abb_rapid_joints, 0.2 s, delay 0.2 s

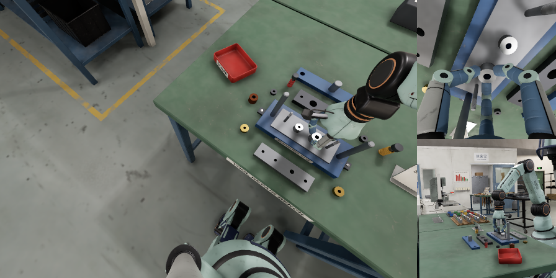R joints -17 7 114 -5 48 19, 378 112 48, 0 -1 -100, 100 1 0, 23, tips 0 -19 145, 18 10 145, -16 9 145. Torso joints 160. Base. Camera 25 245 534, 28 22 -93, 62 -78 0
MoveAbsJ [-16.6,6.7,114.4,-4.6,48.4,18.7], vmax, fine, tool0;
g_MoveTo 22.8;
Set_thumb [0.0,-19.3,145.2];
Set_index [17.6,9.9,145.2];
Set_middle [-16.2,9.3,145.4];
Set_torso [160.3];
Set_base [0.0,0.0,0.0];

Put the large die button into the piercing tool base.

MoveAbsJ [-16.7,7.0,114.0,-4.7,48.5,18.8], vmax, fine, tool0;
g_MoveTo 8.0;
Set_thumb [0.0,-8.5,140.2];
Set_index [2.5,1.0,137.3];
Set_middle [-0.9,1.1,137.5];
